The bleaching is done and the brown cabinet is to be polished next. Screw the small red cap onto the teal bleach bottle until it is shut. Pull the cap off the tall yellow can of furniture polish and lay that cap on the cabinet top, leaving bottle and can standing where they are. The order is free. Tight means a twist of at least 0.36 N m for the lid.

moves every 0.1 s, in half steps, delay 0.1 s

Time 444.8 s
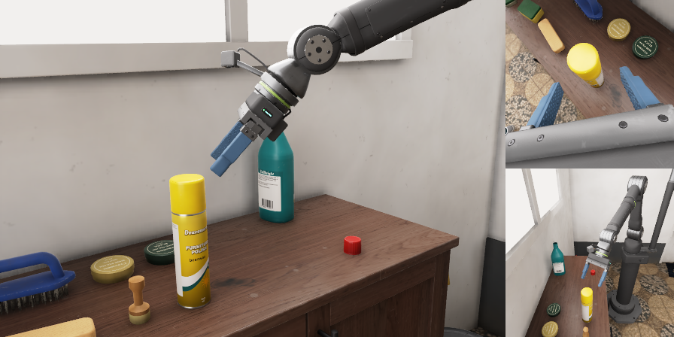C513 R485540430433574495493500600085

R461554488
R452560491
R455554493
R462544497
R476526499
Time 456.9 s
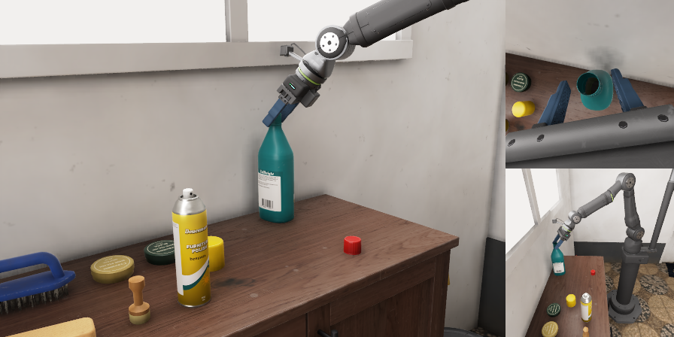C513 R513537526443576532549500587062

hold
R500500500500500500460
R500500500500500500460
R500500500500500500460
R500500500500500500460
R500500500500500500462
hold
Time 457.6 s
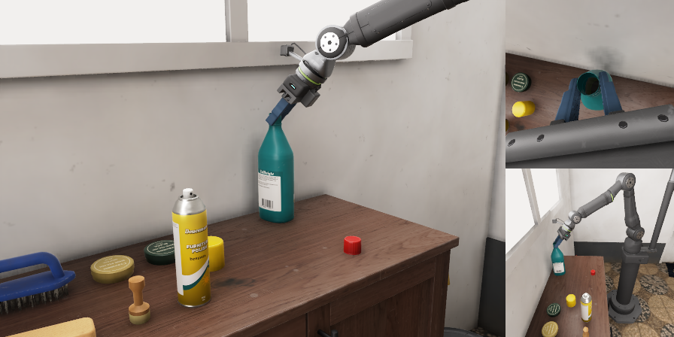C513 R513537526443576532549500587029

R501492498
R505478494
R512470481
R522476464
R529488452
R531500449
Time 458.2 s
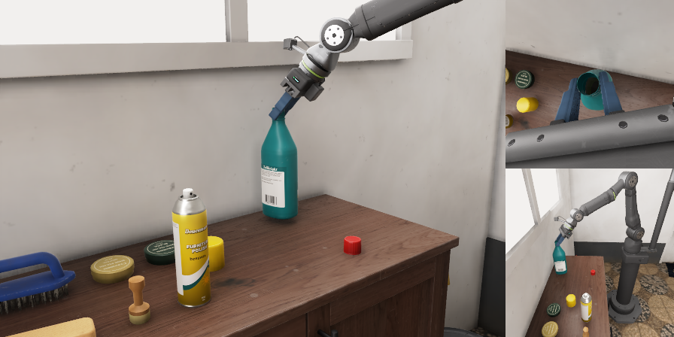C513 R517533521443576532549500587029

R523512462
R512520481
R503518492
R502508497
hold
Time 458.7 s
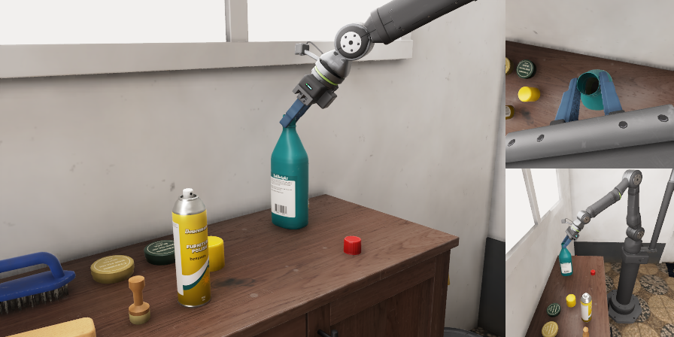C513 R520537514443575532549500587029

hold
hold
R501496498500500500500
hold
R500496500
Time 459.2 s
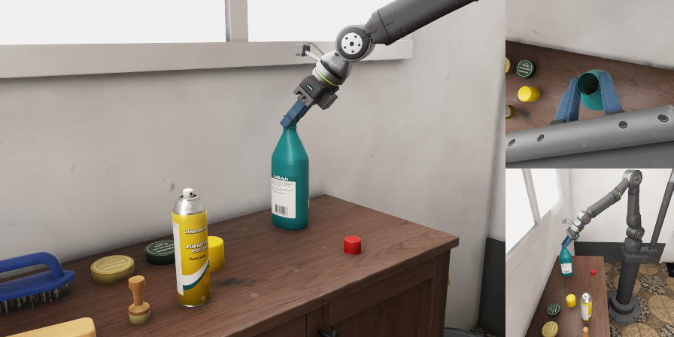C513 R521537514443575532549500587029

hold
hold
hold
R500500500500500500540
R500500500500500500540
R500500500500500500540
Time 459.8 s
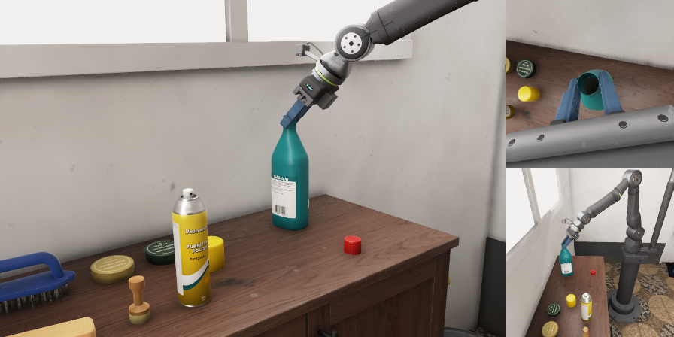C513 R521537514443575532549500587029

R500500500500500500540
R501502498500500500522
hold
R503498500
R513478492
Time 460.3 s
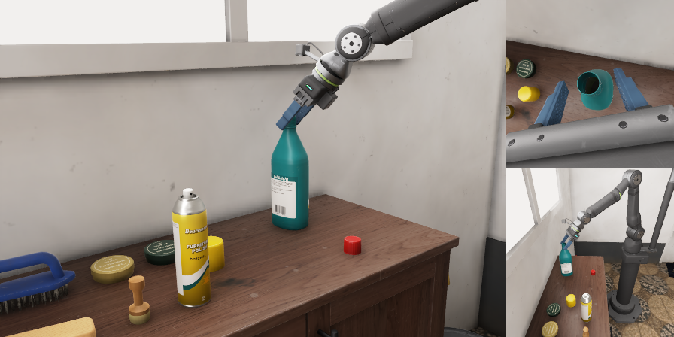C513 R521537514443575532549500587069

R528462483500498497500
R543474463504486485500
R552508444507468470500
R552544434510454460500
R544578435511444456500
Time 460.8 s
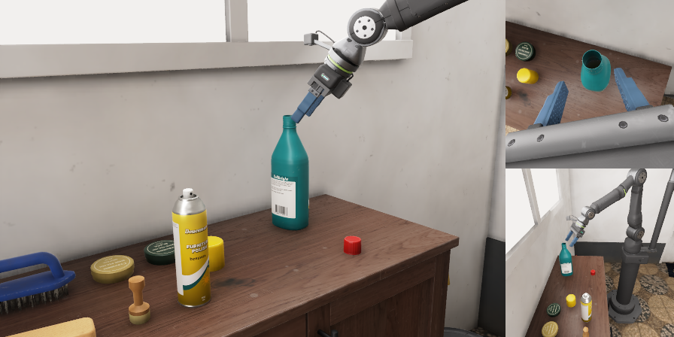C513 R531534504449582527533490594070

R541596436509438454500
R540592437505438456500
R541592436503438457500
R541590439500438460500
R539586439498436463500
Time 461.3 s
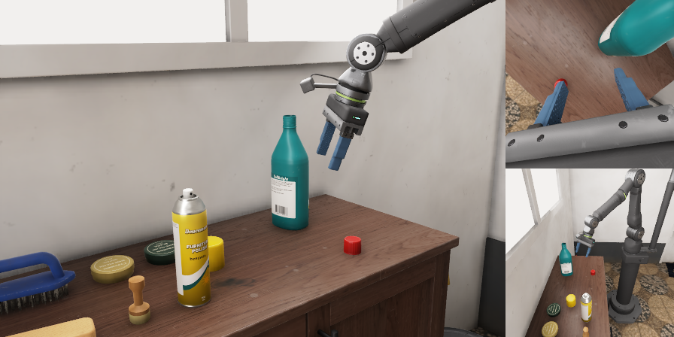C513 R542559487476597510470483594070

R535580444495438466500
R532566454495448474500
R526556462494458478500
R516530479497476488500
R505510494498492496500
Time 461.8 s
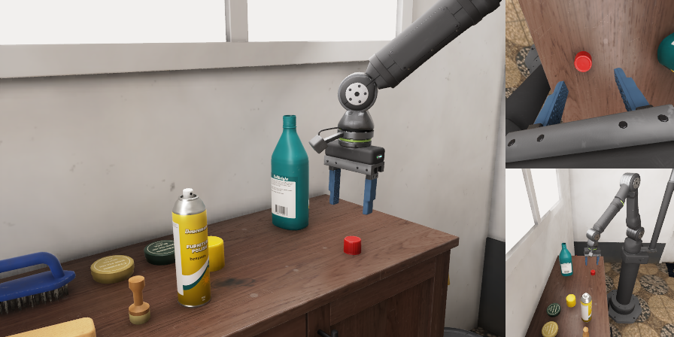C513 R551577474499600501427499569070

R501500498
hold
R500502500500500500495
R500522500
R500546500
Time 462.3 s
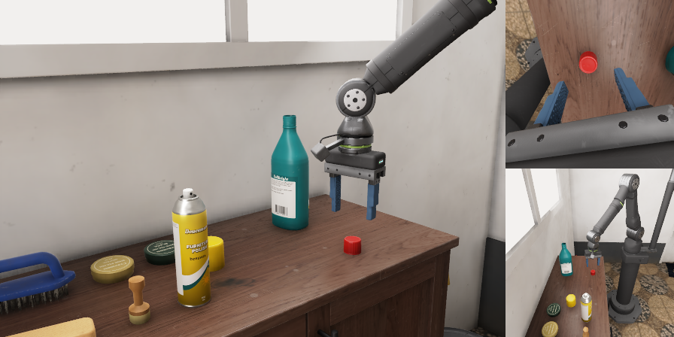C513 R551580474500600500426500567065

R500562497
R500568497
R501560498
R501544498
R500524500
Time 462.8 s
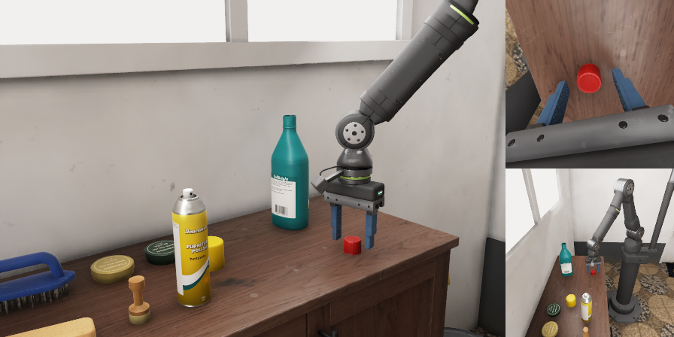C513 R551595473500600500426500567065

R500508500
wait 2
R500500500500500500460
R500500500500500500460
R500500500500500500460
hold
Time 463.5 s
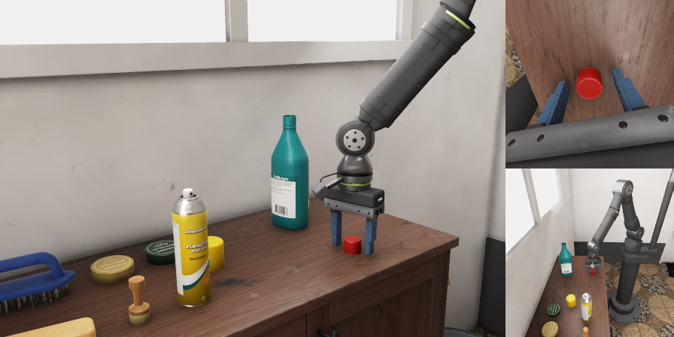C513 R551596473500600500426500567057

R500500500500500500460
R500500500500500500465
R500496500
R500474500
R499450502500498500500
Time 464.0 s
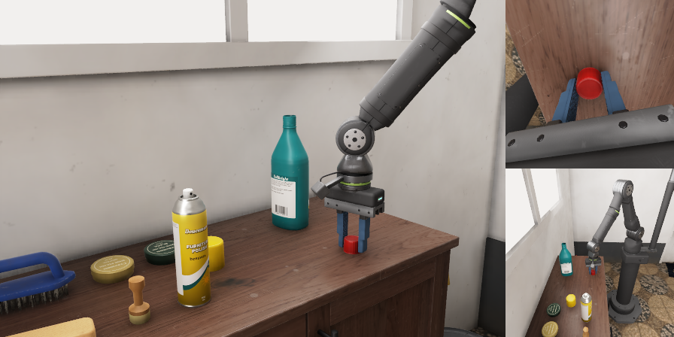C513 R551594473500600500426500567035

R494426508500494500500
R487408518500488500500
R480402530500482500500
R473402539500476500500
R469404544500474500500
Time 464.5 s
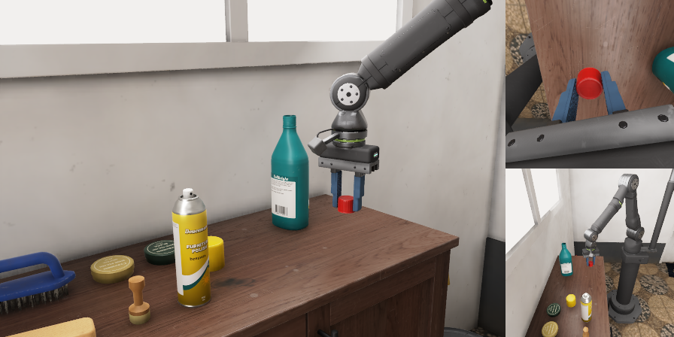C513 R547570479499600500418499557035

R469404544501472498500
R469404544501470498500
R467404543500470500500
R466408545500472500500
R467408547500470500500
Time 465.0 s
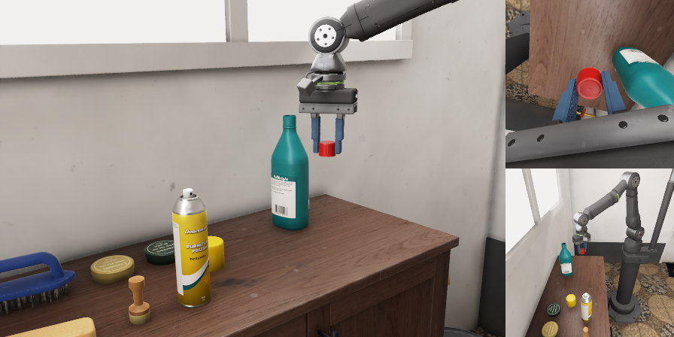C513 R538543491500600500405500532035

R463414552500468500500
R459420557500468500500
R455436559501470498500
R456452562500470500500
R461472555500474500500
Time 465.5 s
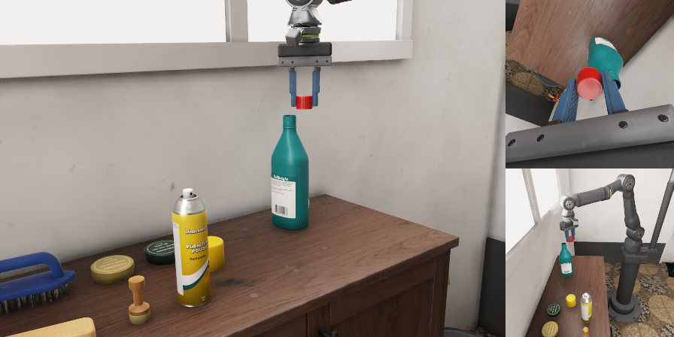C513 R527524507500600500400500502035

R469488544502482501500
R480498523502490501500
hold
R500502500500500500500
hold
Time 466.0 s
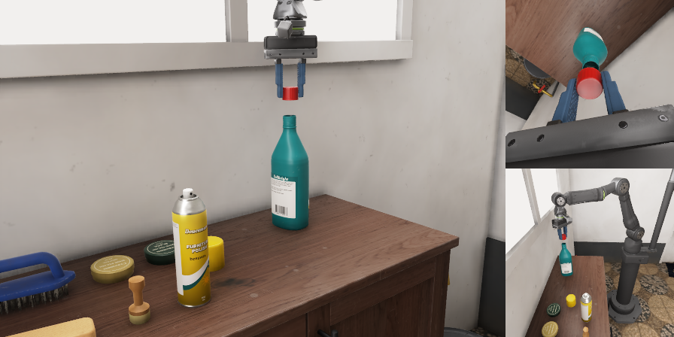C513 R523522513500600500400500494035

R500502500
R499516502
R496534505
R495538504
R497532500
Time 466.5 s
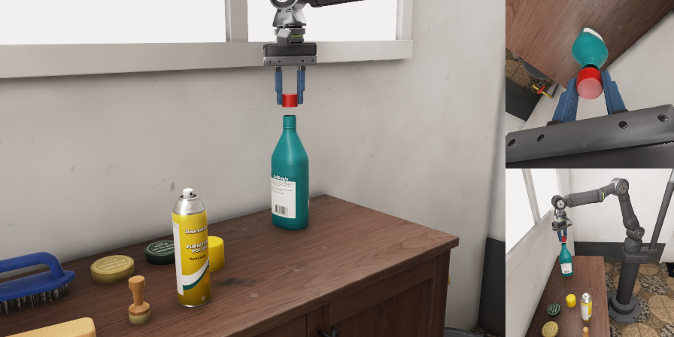C513 R522528513500600500400500494035

R500516500
hold
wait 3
R500502500
R500504500
R500508500
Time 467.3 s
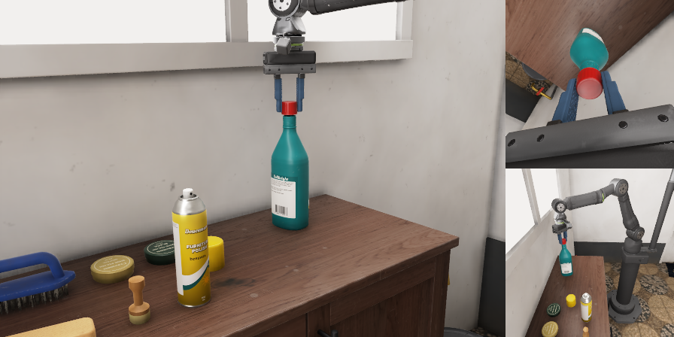C513 R522530514500600500400500494035

R501512498
R501512498
R500510500
R499510502
R500512500
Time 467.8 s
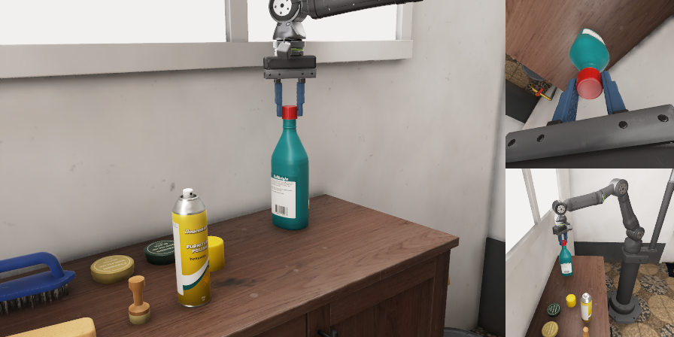C513 R522533513500600500400500494035

R500512500
R500512500
R500512500
R500512500
R500512500
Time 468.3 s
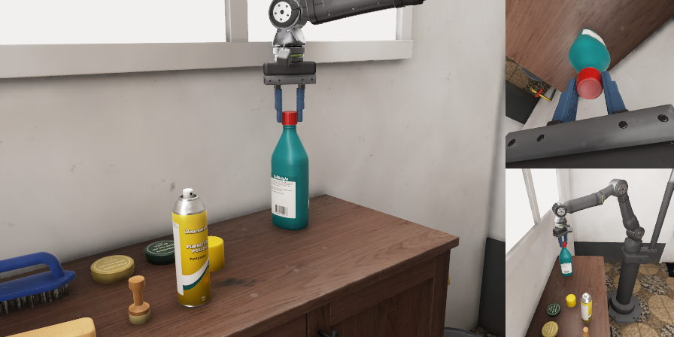C513 R522536513500600500400500494035

R500500500
hold
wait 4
R500502500500510500500
R500506500500544500500
R500512500500576500500
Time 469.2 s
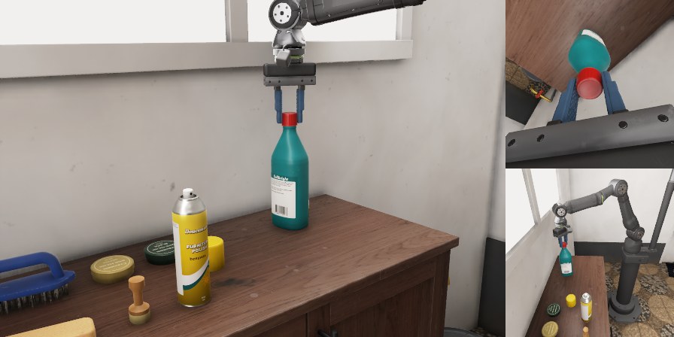C513 R522536513500600500400500501035

R500518500500588500500
R500524500500592500500
R500530500500596500500
R499534502500594500500
R499538502500594500500
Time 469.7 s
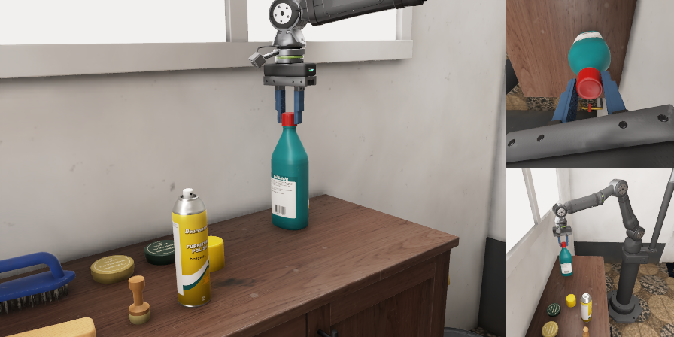C513 R522536513500600500434500575035

R499538502500596500500
R499540502500596500500
R499540502500596500500
R499540502500594500500
R499540502500594500500
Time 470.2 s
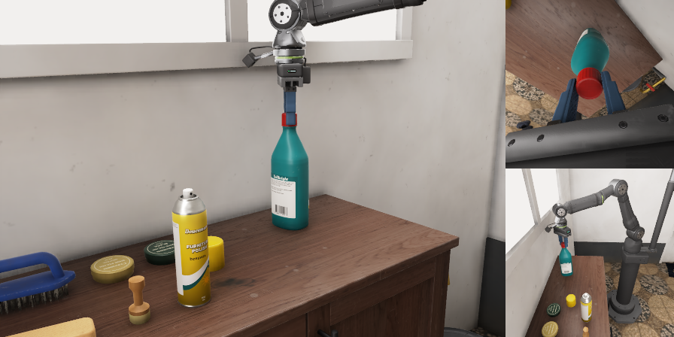C513 R522536513500600500517500599035

R499540502500594500500
R499540502500596500500
R500540503500594500500
R500542503500594500500
R500540503500594500500
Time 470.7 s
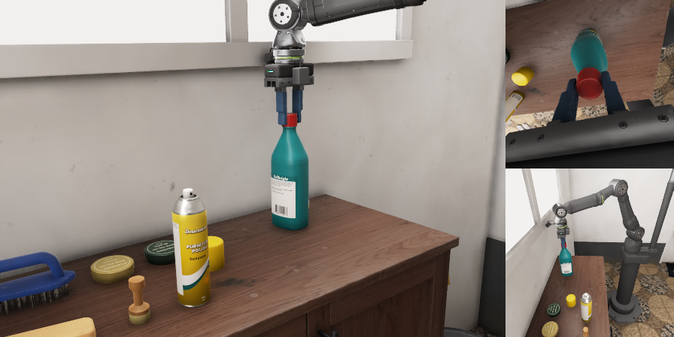C513 R522537513500600500587500550035

R500540503500594500500
R500542503500596500500
R500542503500596500500
R500542503500596500500
R500542503500596500500
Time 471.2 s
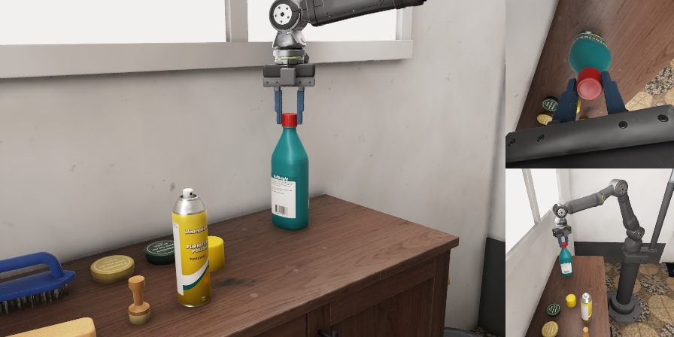C513 R522537513500600500594500465035

R500542503500586500500
R500540503500550500500
R500540503500518500500
hold
hold
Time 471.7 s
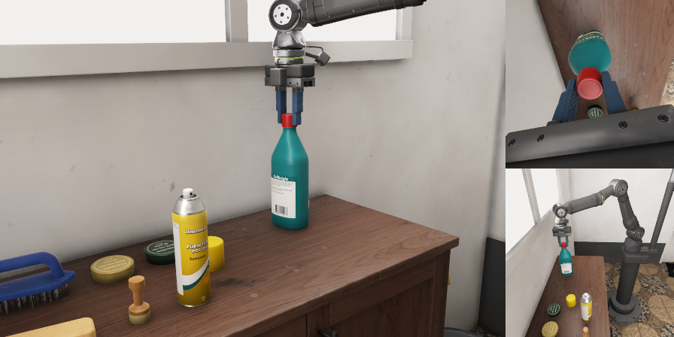C513 R522537513500600500566500425035

R500544503500516500500
R500548503500530500500
R500550503500536500500
R500552503500540500500
R502552501500560500500
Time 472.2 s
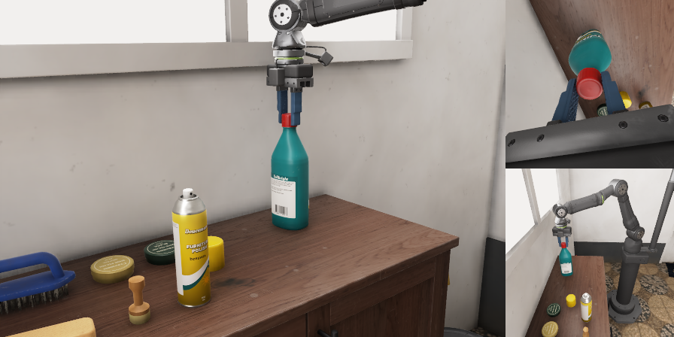C513 R522537513499600500548501413035

R503552502498572499500
R503552502498550499500
R502550501500520497500
hold
R499502502500500500500
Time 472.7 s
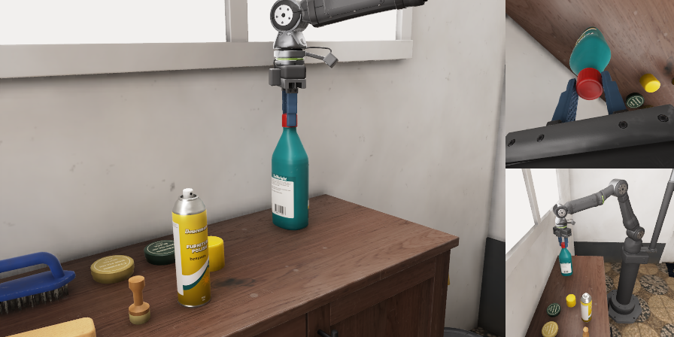C513 R522537513499600501513501401035

hold
hold
hold
hold
R500500500
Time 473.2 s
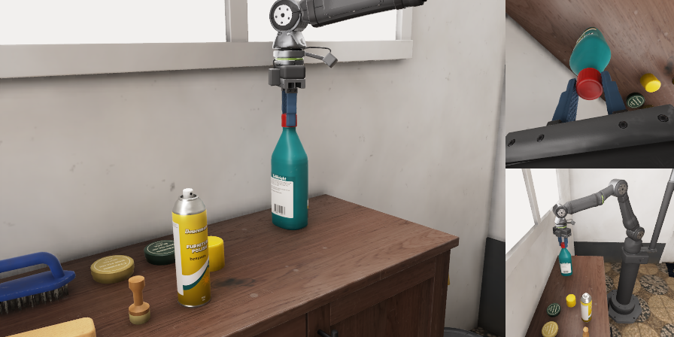C513 R522537514499600500514501401035

hold
hold
hold
hold
R500500500500500500535
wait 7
R500498500503486502500
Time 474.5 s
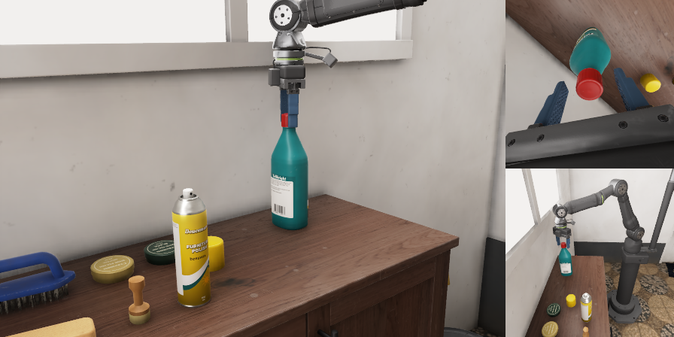C513 R522537514499600500514501401070

R499496502507462508500
R497494500510442513500
R497494500516428515500
R500494500520424513500
R499494502522424511500
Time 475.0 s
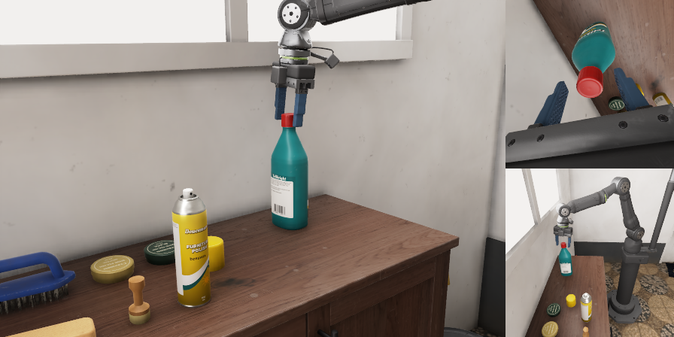C513 R521536514487599507557514419070

R497494500524424511500
R499496502528424509500
R499496502532426507500
R497498500534428505500
R497500500535428504500
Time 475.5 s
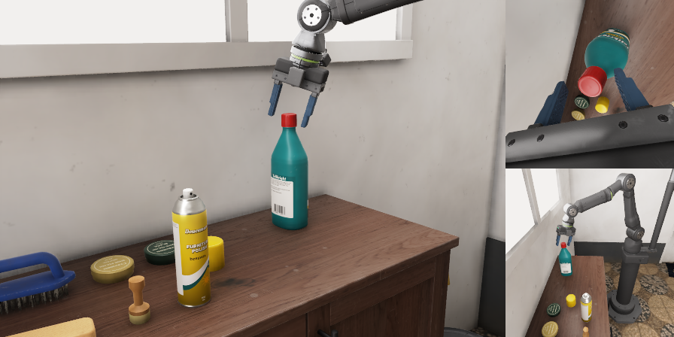C513 R521535514470594518593533482070

R499502502538430503500
R499504502542430501500
R497506500543432500500
R497508500546434499500
R500508500550434497500
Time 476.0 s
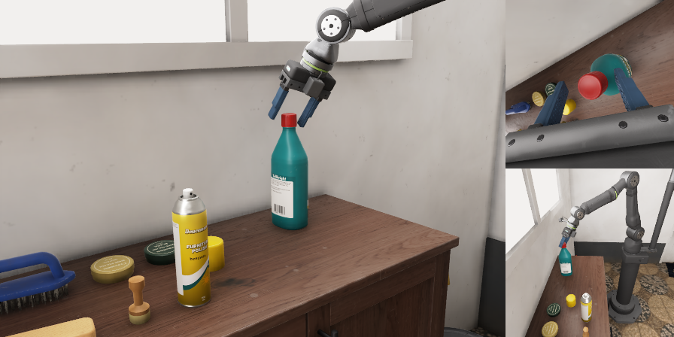C513 R520536515453584526579527555070

R500508500545444497500
R499506502538454496500
R499504502525472496500
R500502500511488498500
hold
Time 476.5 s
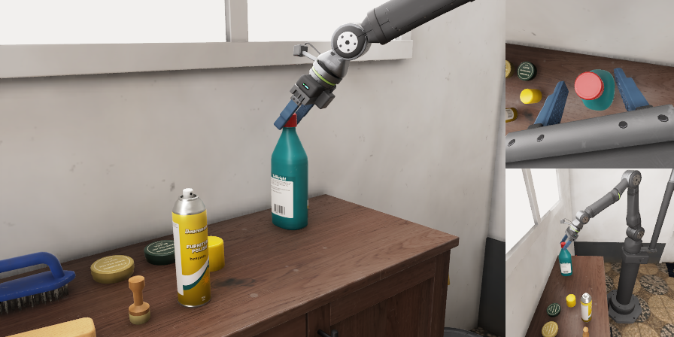C513 R520538515444576532549500587070

R500500500500500500500
hold
R500500500500500500460
R500500500500500500460
R500500500500500500460
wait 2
R500502500500500500460
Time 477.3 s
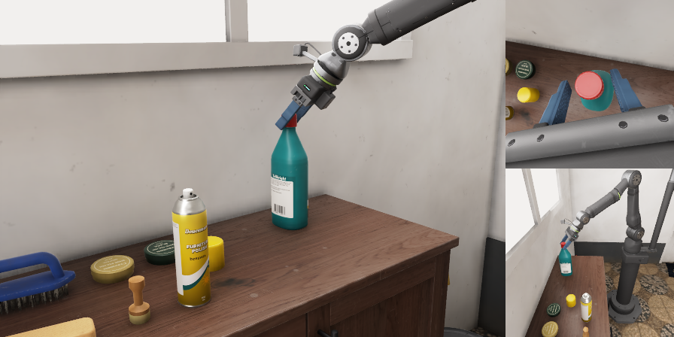C513 R520538515443576532549500587038

R500502500500500500490
R500502500500500500490
R500502500500500500490
hold
R499494502
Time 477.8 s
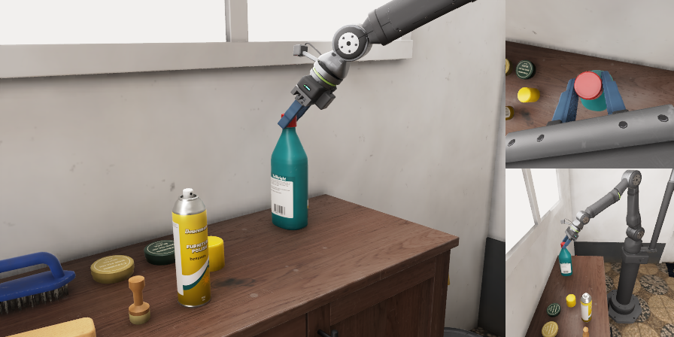C513 R520538515443576532549500587035

R498482506
R488472519
R478474536
R475488546
R476500545
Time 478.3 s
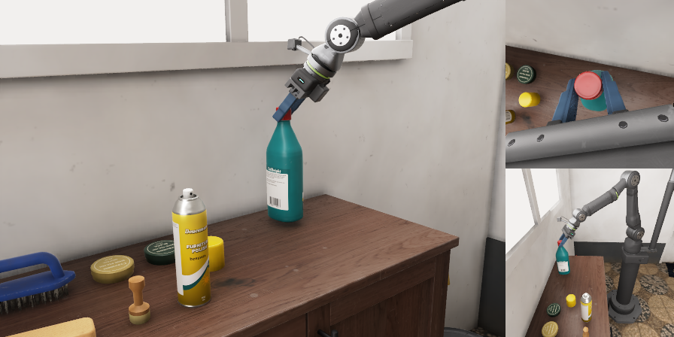C513 R516534522444576532549500587034

R481512531
R490520517
R498516506
hold
hold
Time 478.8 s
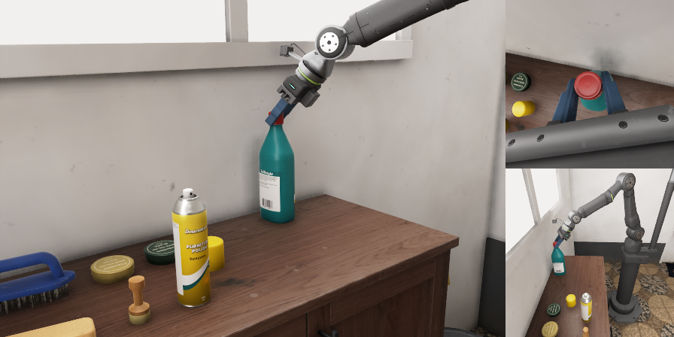C513 R513538526443576532549500587034

R500496500
hold
hold
hold
R500500500500500500528
hold
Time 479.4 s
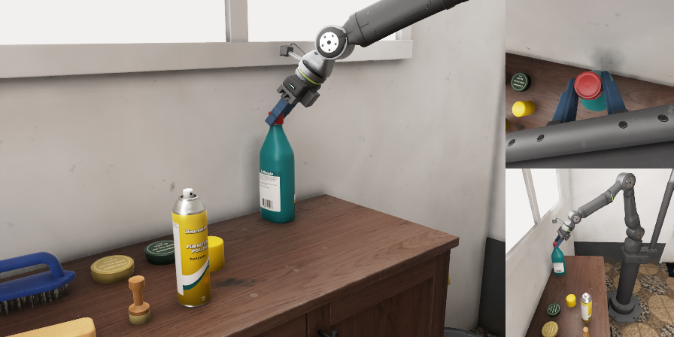C513 R513538526443576532549500587034

hold
hold
hold
hold
R501500498
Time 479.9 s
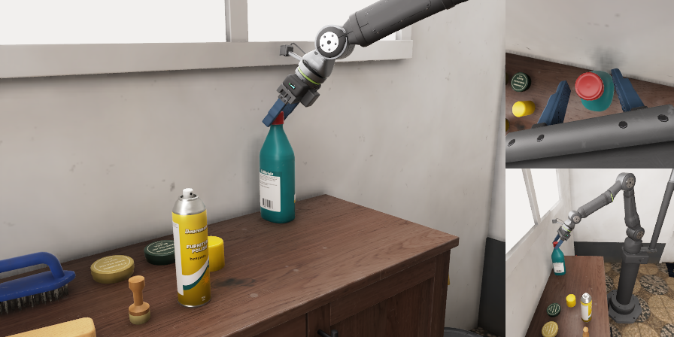C513 R513537526443576532549500587062

R509486494
R520468490
R529454485
R534444481
R534442481
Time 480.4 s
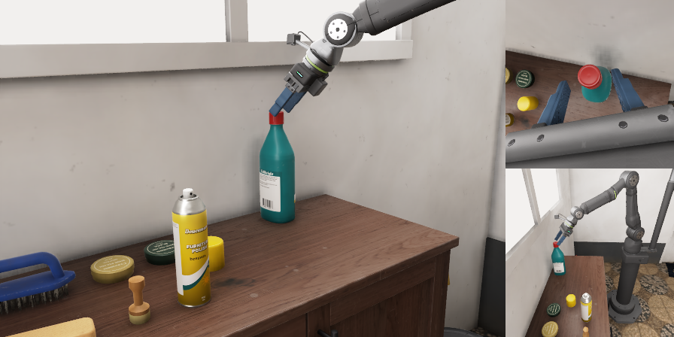C513 R519528523443576532549500587062

R534440481
R528450483
R522462487
R513478492
hold
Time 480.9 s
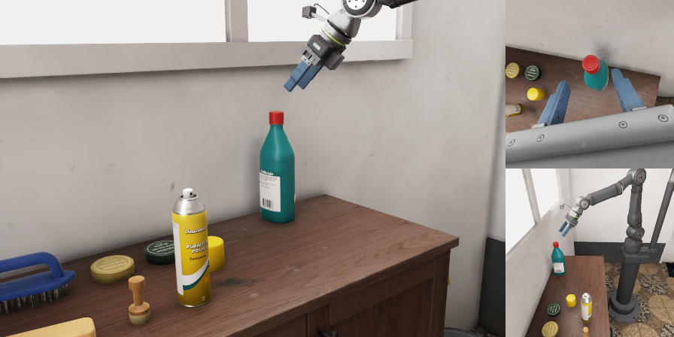C513 R526516519443576532549500587062

hold
hold
hold
hold
hold
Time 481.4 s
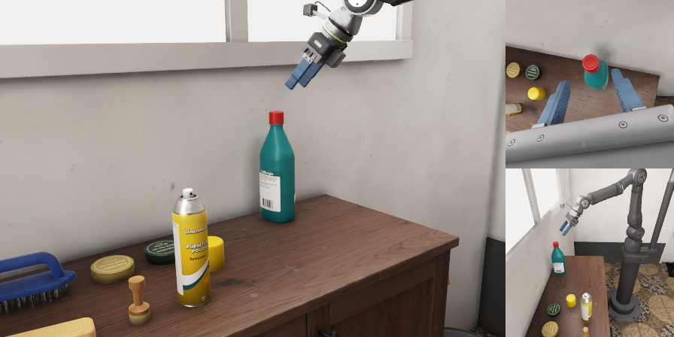C513 R526516519443576532549500587062

hold
hold
hold
hold
hold
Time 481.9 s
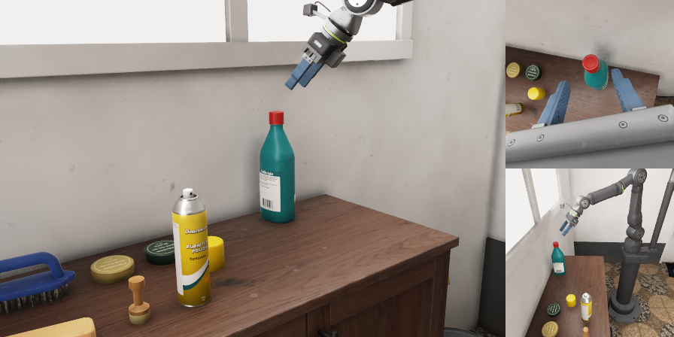C513 R526516519443576532549500587062

done
